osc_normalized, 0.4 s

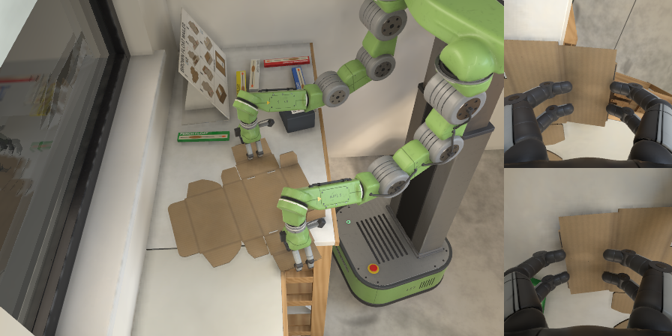R 546 -204 16, 0 -10 -99, -1 99 -10, 49, tips 18 -37 133, 18 28 131, -18 28 131, -18 -36 132. L 540 270 18, 0 10 -100, -1 99 10, 49, tips 18 37 133, 18 -29 131, -18 -28 130, -18 36 132. Base. Camera 787 946 1302, -13 -63 -76, -95 29 -8

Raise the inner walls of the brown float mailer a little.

[-0.005, 0.104, 0.149, 0.112, 0.000, 0.006, 0.41, 0.000, 0.005, -0.006, 0.000, 0.009, 0.000, 0.000, 0.009, 0.000, 0.000, 0.006, -0.003, 0.000, -0.100, 0.152, -0.120, -0.003, -0.006, 0.43, 0.000, 0.000, 0.000, 0.000, 0.000, 0.000, 0.000, 0.000, 0.000, 0.000, 0.000, 0.000, 0.000, 0.000, 0.000]
